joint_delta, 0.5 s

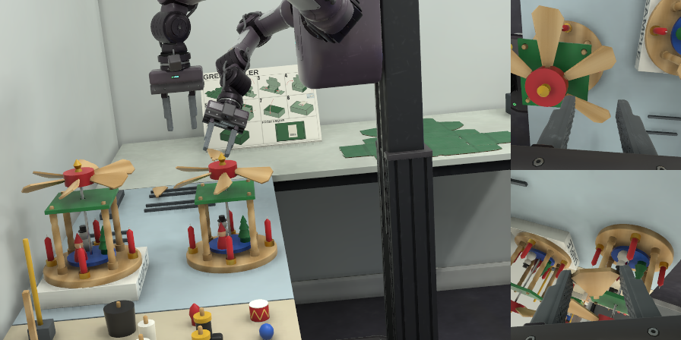R joints 64 59 -96 133 -26 -24 38, 362 -6 196, 30 65 -69, -92 0 -40, 46. L joints 135 56 -128 118 -80 21 56, 421 267 323, 0 0 -100, 100 -1 0, 40. Torso joints 782. Base. Camera 290 1902 649, -1 -96 -26, -100 3 -9

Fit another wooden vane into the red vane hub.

R494300494485502307535489 L501500501501500500501500 B500500500
